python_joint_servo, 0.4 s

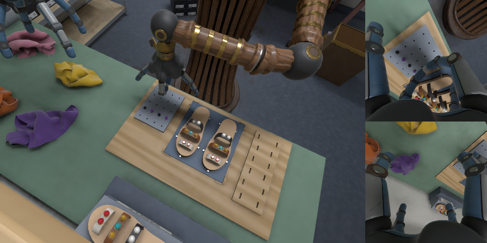R joints 93 92 -68 109 95 -95 -43, 555 -607 350, 28 1 -96, 47 87 14, 195, tips 0 -110 179, 109 0 179, 0 109 179, -109 0 179. L joints -6 79 -83 93 79 -97 90, 504 -262 124, 0 0 -100, -99 13 0, 11, tips 0 15 163, 130 0 170, 0 -16 162, -129 0 170. Torso joints 265. Camera 945 -174 743, -42 0 -91, -13 99 6
right.servo_j([1.625, 1.608, -1.179, 1.911, 1.659, -1.652, -0.752])
right.gripper.move(0.195)
right.move_thumb(0.000, -0.110, 0.179)
right.move_index(0.109, 0.000, 0.179)
right.move_middle(0.000, 0.109, 0.179)
right.move_ring(-0.109, 0.000, 0.179)
left.servo_j([-0.103, 1.380, -1.448, 1.625, 1.378, -1.697, 1.572])
left.gripper.move(0.011)
left.move_thumb(0.000, 0.015, 0.163)
left.move_index(0.130, 0.000, 0.170)
left.move_middle(0.000, -0.016, 0.162)
left.move_ring(-0.129, 0.000, 0.170)
torso.move(0.265)

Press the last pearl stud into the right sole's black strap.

right.servo_j([1.626, 1.608, -1.179, 1.910, 1.659, -1.652, -0.753])
left.servo_j([0.031, 1.378, -1.442, 1.628, 1.380, -1.707, 1.440])
left.gripper.move(0.000)
left.move_thumb(0.000, 0.013, 0.161)
left.move_middle(0.000, -0.013, 0.161)
